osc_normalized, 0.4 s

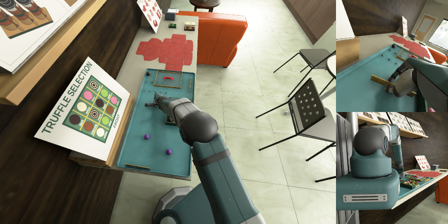R 213 724 28, -25 25 -93, 62 78 4, 3, tips 15 33 124, 16 60 125, 6 43 73. Base. Head 55 58. Camera -21 230 797, 30 43 -85, 82 -57 0

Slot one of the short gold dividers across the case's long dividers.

[0.001, 0.006, 0.015, -0.039, 0.028, -0.016, 0.92, 0.000, 0.000, 0.000, 0.000, 0.000, 0.000, 0.002, 0.000, 0.011, 0.000, 0.000, 0.000, 0.000, 0.000]
